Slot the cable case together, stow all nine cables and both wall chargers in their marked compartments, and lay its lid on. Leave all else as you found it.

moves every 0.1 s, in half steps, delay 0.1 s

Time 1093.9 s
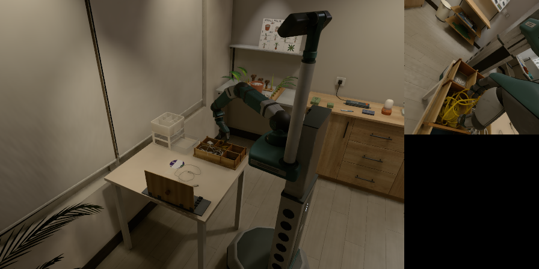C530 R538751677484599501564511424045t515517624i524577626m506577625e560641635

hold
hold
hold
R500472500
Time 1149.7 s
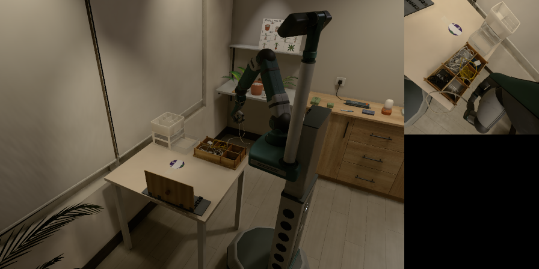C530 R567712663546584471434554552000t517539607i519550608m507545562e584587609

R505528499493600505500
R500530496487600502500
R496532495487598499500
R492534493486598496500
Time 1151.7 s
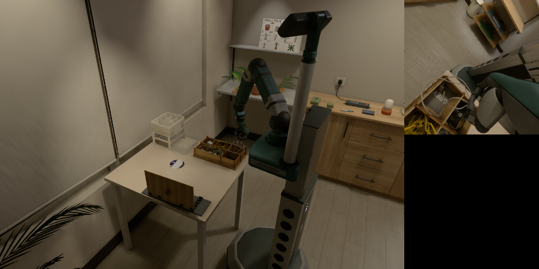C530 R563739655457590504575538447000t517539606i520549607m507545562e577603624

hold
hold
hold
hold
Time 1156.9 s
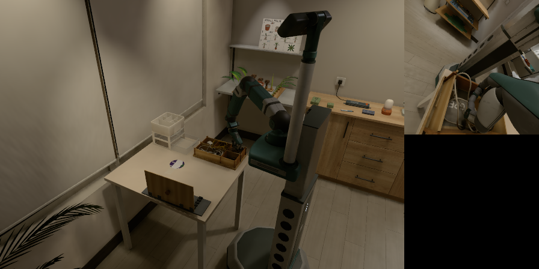C530 R560766663484599503555512417000t517540606i520549607m507545562e569636638

R501546505497500498500
R501544503
R501528503500500500500
hold
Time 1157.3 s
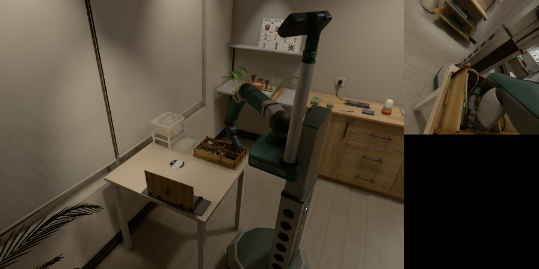C530 R560775664485599501555510417000t517540606i520549607m507545562e569645640

R500502500
hold
hold
hold
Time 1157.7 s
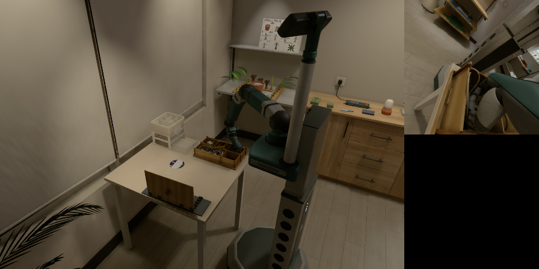C530 R560775664485599502555510417000t517540606i520549607m507545562e569646640

hold
Rt497501505i501496500
Ri500506504
Rt496499505i500507504
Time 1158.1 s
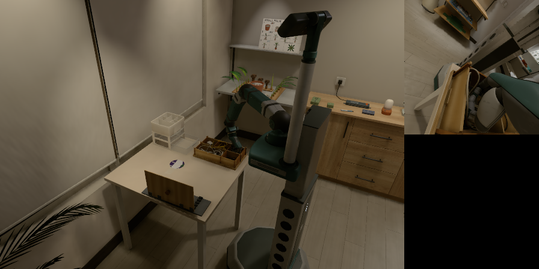C530 R560775664484599502555510417000t516539609i520550609m507545562e569646640

Rt497496505i501506504
Rt496494505
Rt497494505i501502502
Rt496493504i500502502
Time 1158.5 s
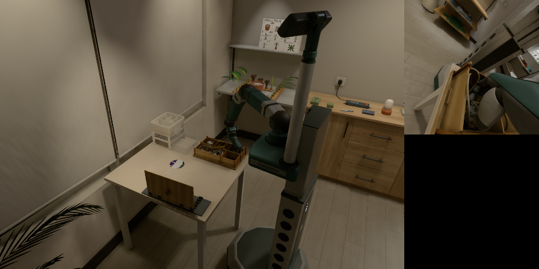C530 R560775664484599502555510417002t511534616i521557614m507545562e569645640

Rt497494503i500502502
Rt498496503i500502502
Rt499497502i500502502
Rt499498502i500502502
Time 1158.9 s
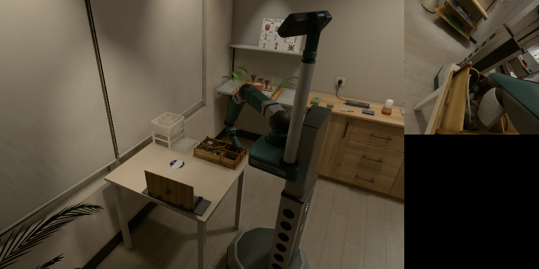C530 R560775664484599502555510417009t508528620i521559616m507545562e569645640

Rt499496502i500502502
Rt499496502i500502502
Ri500503502
Ri500504502
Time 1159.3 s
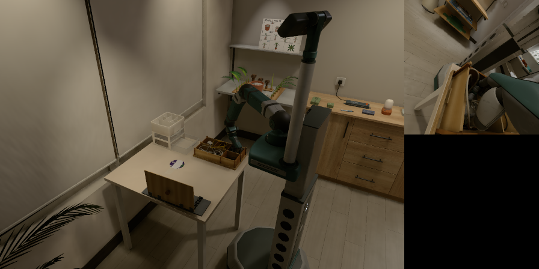C530 R560775664485599502555510417013t507524623i521560618m507545562e569645640

Ri500505502
R501496498i500507502
R501492498i500508503
R503486499
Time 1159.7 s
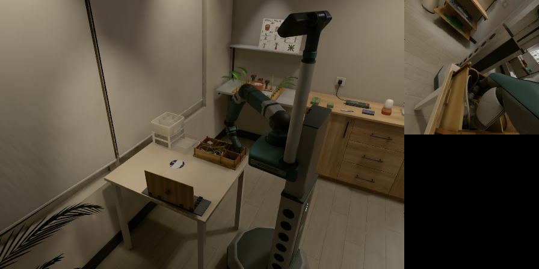C530 R560774664485599502555510417016t506523623i521563619m507545562e568645640

R502480501
R501474503i500501501
R500468500i500499501
R500464500i500499501
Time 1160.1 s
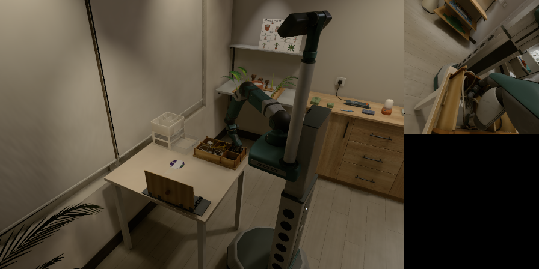C530 R560770664484599502555510417018t506523623i521568622m507545562e569641639

R500458500i500500501
R500454500i500501501
R500452500i500502501
R500452500i500502501
